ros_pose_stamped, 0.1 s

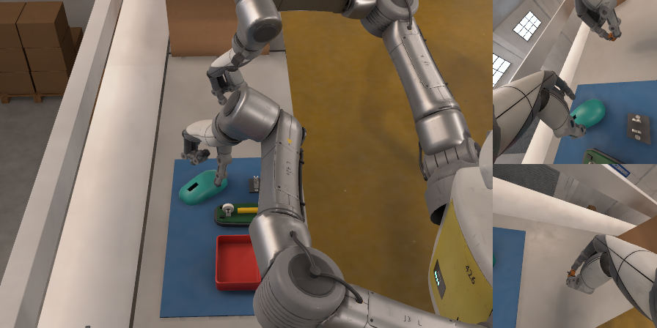R 495 -465 68, -18 14 -97, 77 -60 -23, 7, tips 16 35 134, 17 68 135, 7 48 70, -11 45 62. L 563 -276 54, 12 6 -99, -63 78 -3, 40, tips 12 -12 134, 16 -90 135, 6 -47 80, -11 -43 71. Camera 549 620 891, -5 -73 -68, -100 8 -1
right_pose: {position: {x: 0.4955, y: -0.4646, z: 0.0676}, orientation: {x: -0.893, y: -0.435, z: 0.053, w: 0.102}}
right_gripper: {position: 0.0068}
right_thumb: {thumb_x: 0.0160, thumb_y: 0.0349, thumb_z: 0.1341}
right_index: {index_x: 0.0169, index_y: 0.0677, index_z: 0.1352}
right_middle: {middle_x: 0.0071, middle_y: 0.0480, middle_z: 0.0699}
right_ring: {ring_x: -0.0105, ring_y: 0.0453, ring_z: 0.0622}
left_pose: {position: {x: 0.5625, y: -0.2761, z: 0.0541}, orientation: {x: -0.333, y: 0.940, z: 0.006, w: 0.068}}
left_gripper: {position: 0.0398}
left_thumb: {thumb_x: 0.0123, thumb_y: -0.0123, thumb_z: 0.1341}
left_index: {index_x: 0.0164, index_y: -0.0895, index_z: 0.1355}
left_middle: {middle_x: 0.0065, middle_y: -0.0471, middle_z: 0.0798}
left_ring: {ring_x: -0.0106, ring_y: -0.0434, ring_z: 0.0712}

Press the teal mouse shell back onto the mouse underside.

right_pose: {position: {x: 0.4957, y: -0.4646, z: 0.0675}, orientation: {x: -0.893, y: -0.435, z: 0.053, w: 0.103}}
right_gripper: {position: 0.0000}
right_thumb: {thumb_x: 0.0160, thumb_y: 0.0408, thumb_z: 0.1320}
right_index: {index_x: 0.0172, index_y: 0.0625, index_z: 0.1334}
right_middle: {middle_x: 0.0070, middle_y: 0.0480, middle_z: 0.0698}
right_ring: {ring_x: -0.0105, ring_y: 0.0449, ring_z: 0.0624}
left_pose: {position: {x: 0.5626, y: -0.2758, z: 0.0541}, orientation: {x: -0.334, y: 0.940, z: 0.006, w: 0.068}}
left_gripper: {position: 0.0397}
left_thumb: {thumb_x: 0.0121, thumb_y: -0.0124, thumb_z: 0.1341}
left_index: {index_x: 0.0162, index_y: -0.0891, index_z: 0.1354}
left_middle: {middle_x: 0.0066, middle_y: -0.0474, middle_z: 0.0793}
left_ring: {ring_x: -0.0106, ring_y: -0.0438, ring_z: 0.0710}
